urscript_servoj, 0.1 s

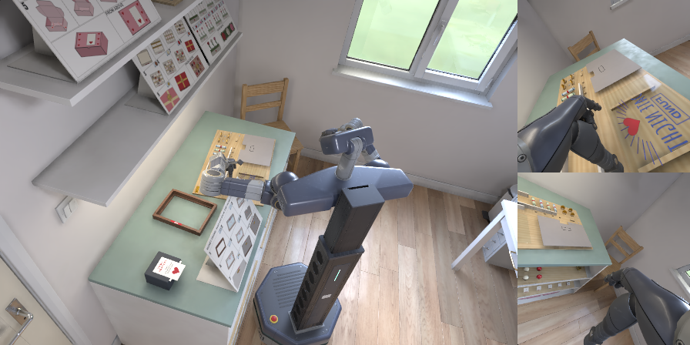R joints 47 65 -50 108 54 -100 20, 499 -209 221, 0 -1 -100, 96 27 0, 96, tips 15 -12 123, 21 106 124, 4 106 125, -13 107 122, -28 104 102. L joints 68 95 -115 83 130 -34 -29, 519 318 66, -8 -19 -98, -91 41 0, 72, tips 15 12 123, 15 -106 124, 6 -43 74, -10 -40 66, -22 -39 60. Torso joints 539. Base. Camera -768 655 1422, 66 -25 -70, -26 -96 9
servoj([0.8208, 1.1282, -0.8690, 1.8817, 0.9494, -1.7380, 0.3567]) # right
rq_move(0) # right
set_thumb([0.015, -0.012, 0.123]) # right
set_index([0.021, 0.106, 0.124]) # right
set_middle([0.004, 0.106, 0.125]) # right
set_ring([-0.013, 0.107, 0.122]) # right
set_little([-0.028, 0.104, 0.102]) # right
servoj([1.1885, 1.6555, -2.0153, 1.4516, 2.2668, -0.5884, -0.5119]) # left
rq_move(64) # left
set_thumb([0.015, 0.012, 0.123]) # left
set_index([0.015, -0.106, 0.124]) # left
set_middle([0.006, -0.043, 0.074]) # left
set_ring([-0.010, -0.040, 0.066]) # left
set_little([-0.022, -0.039, 0.060]) # left
set_torso([0.539])
set_base([0.000, 0.000, 0.0000])

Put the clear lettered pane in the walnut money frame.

rq_move(42) # right
set_index([0.016, 0.106, 0.124]) # right
set_middle([0.004, 0.054, 0.101]) # right
set_ring([-0.012, 0.059, 0.108]) # right
set_little([-0.025, 0.071, 0.106]) # right
rq_move(63) # left
set_little([-0.021, -0.039, 0.060]) # left
set_base([0.000, 0.000, 0.0002])
